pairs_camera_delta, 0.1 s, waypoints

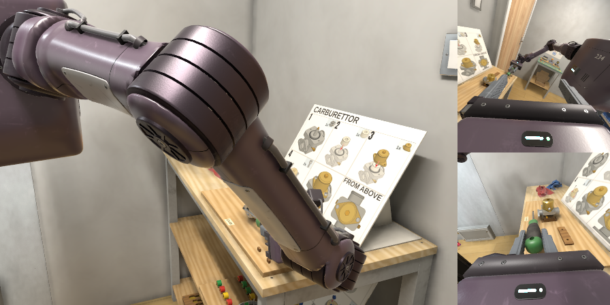R 93 157 715, -32 -2 95, 94 -9 32, 32. L -219 -186 995, 46 32 -83, -83 -19 -53, 110. Base. Camera 427, 1 -96 -28

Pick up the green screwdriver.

R: position x=+0 y=-7 z=-2 rotation rx=+0.1 ry=-0.1 rz=+0.0 grip=-32 | L: position x=+0 y=+0 z=+0 | base forward=-1 left=+0 turn_left=+0.0
